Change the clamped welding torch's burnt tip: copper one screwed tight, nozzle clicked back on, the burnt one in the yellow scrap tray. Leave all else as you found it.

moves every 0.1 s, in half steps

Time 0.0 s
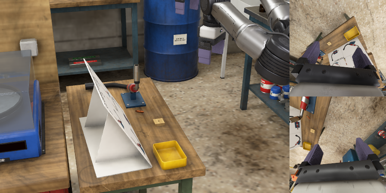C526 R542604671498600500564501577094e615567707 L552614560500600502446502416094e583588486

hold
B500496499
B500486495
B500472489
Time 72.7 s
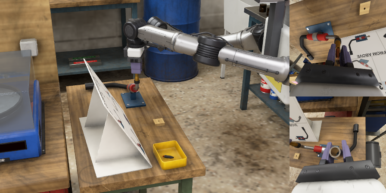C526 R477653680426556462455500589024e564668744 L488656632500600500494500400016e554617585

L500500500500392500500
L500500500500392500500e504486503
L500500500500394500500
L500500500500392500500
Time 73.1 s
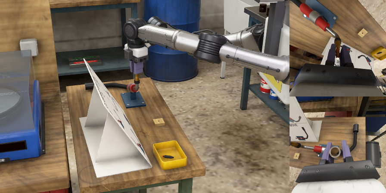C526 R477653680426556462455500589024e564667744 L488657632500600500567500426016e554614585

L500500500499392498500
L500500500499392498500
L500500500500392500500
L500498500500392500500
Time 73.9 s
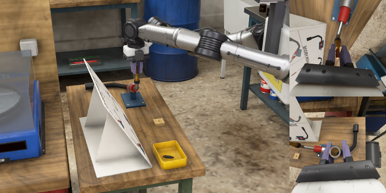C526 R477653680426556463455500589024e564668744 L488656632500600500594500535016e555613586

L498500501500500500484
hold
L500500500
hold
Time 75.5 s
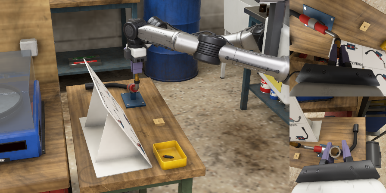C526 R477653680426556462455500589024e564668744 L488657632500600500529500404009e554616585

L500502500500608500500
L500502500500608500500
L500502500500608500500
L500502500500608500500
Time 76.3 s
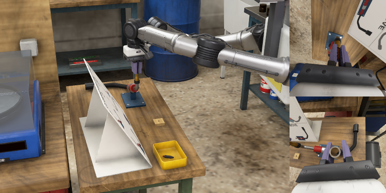C526 R477653680426556463455500589024e564668744 L488657632500600500403500474009e554618584

L500502500500608500500
L500502500500608500500
L500502500500608500500
L500502500500608500500
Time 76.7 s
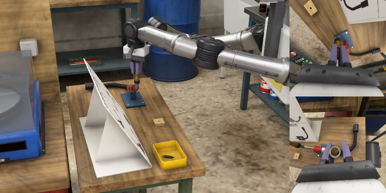C526 R477653680426556463455500589024e564668744 L488657632500600500414500552009e553619584

L500502500500608500500
L500502500500608500500
L500502500500608500500
L500502500500608500500
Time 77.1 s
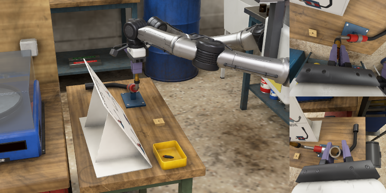C526 R477653680426556463455500589024e564668744 L488657632500600500478500597009e553620584

L500502500500600500510
L500502500500564500507
hold
hold
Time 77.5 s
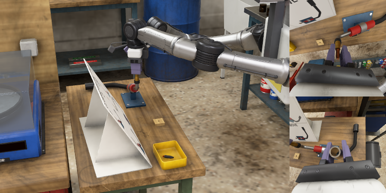C526 R477653680426556462455500589024e564668744 L488657632500600500516500599016e553621584

hold
hold
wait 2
L500498500500456500500
L500498500500412500500
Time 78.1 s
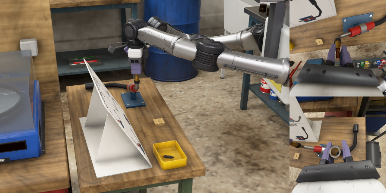C526 R477653680426556462455500589024e564668744 L488657632500600500503500600016e553620584

L500500500500394500500e501490502
L501500502500392500500
L500498500500392500500
L500500500500392500500
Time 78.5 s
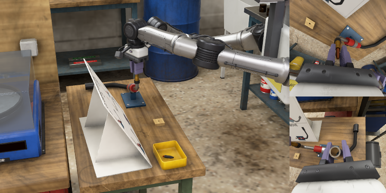C526 R477653680426556462455500589024e564668744 L488657632500600500431500572016e553619584

L500500500500392500500
L500500500500392500500
L498500501500392500500
L498500501500392500500
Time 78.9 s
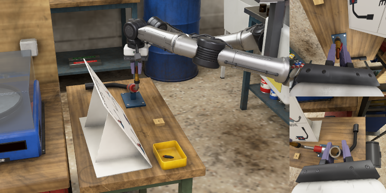C526 R477653680426556462455500589024e564668744 L488657632500600500400500500016e553618584

L500500500500392500500
L500500500500392500500
L500500500500392500500
L500498500500392500500
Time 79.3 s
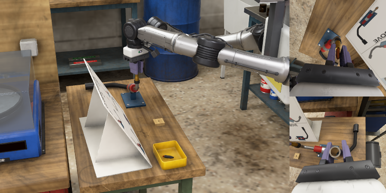C526 R477653680426556462455500589024e564668744 L488657632500600500431500428016e554618585

L500498500500394500500
L500500500500392500500
L500500500500392500500e503488501
L499500498500392500500
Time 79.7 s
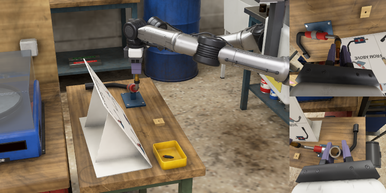C526 R477653680426556462455500589024e564667744 L488657632500600500504500400016e554616585

L500498500500392500500
L500500500500392500500
L500500500500392500500
L500500500500392500500
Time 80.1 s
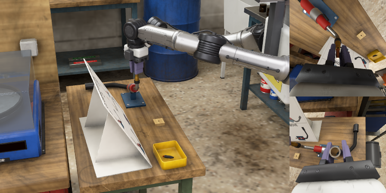C526 R477653680426556462455500589024e565667744 L488657632500600500574500433016e554615585

L500500500500392500500
L500500500500392500500
L500500500499394498500
L500500500499400498500
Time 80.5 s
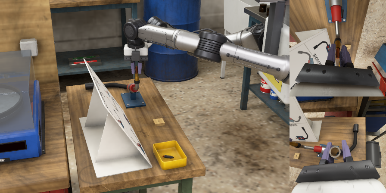C526 R477653680426556462455500589024e565667744 L488657632500600500600500507016e555614585

L500498500500436500500
hold
L500500500
L500500500500500500484
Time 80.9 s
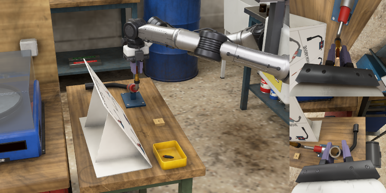C526 R477653680426556462455500589024e565667744 L488657632500600500594500534016e555613585

hold
hold
hold
hold
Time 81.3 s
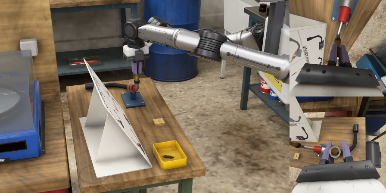C526 R477653680426556463455500589024e565667744 L488657632500600500594500535009e555613585

hold
L500500500500508500500
L500502500500544500500
L500502500500584500500
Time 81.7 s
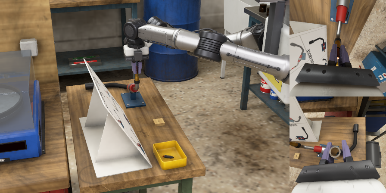C526 R477653680426556462455500589024e565667744 L488657632500600500599500513009e555613585

L500502500500604500500
L500502500500608500500
L500502500500608500500
L500502500500608500500
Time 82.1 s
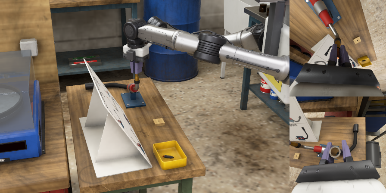C526 R477653680426556463455500589024e565667744 L488657632500600500578500438009e554615585

L500502500500608500500
L500502500500608500500
L500502500500608500500
L500502500500608500500
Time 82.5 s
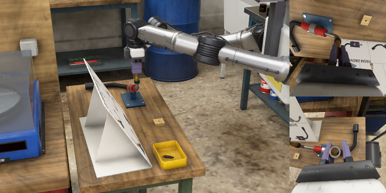C526 R477653680426556463455500589024e565667744 L488657632500600500509500400009e554616584

L500502500500608500500
L500502500500608500500
L500502500500608500500
L500502500500608500500
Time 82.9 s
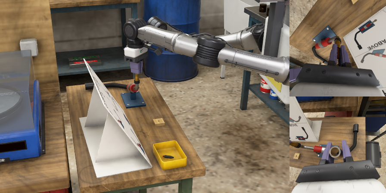C526 R477653680426556463455500589024e565667744 L488657632500600500435500424009e554617584

L500502500500608500500
L500502500500608500500
L500502500500608500500
L500502500500608500500
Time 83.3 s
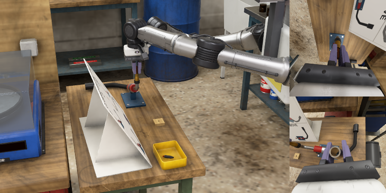C526 R477653680426556463455500589024e565667744 L488657632500600500400500494009e553618584

L500502500500606500500
L500502500500608500500
L500502500500608500500
L500502500500608500500
